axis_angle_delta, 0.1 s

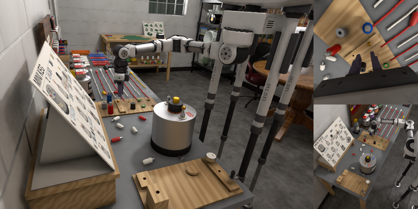R 620 -384 80, 1 0 -100, -64 -77 -1, 28. Base. Camera 1103 533 518, -57 -70 -43, -80 60 7

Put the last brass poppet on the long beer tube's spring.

position: 0.1 -2.2 -2.2; rotation: -0.86 -0.51 -0.09 0.4
base: 0.0 0.0 0.0
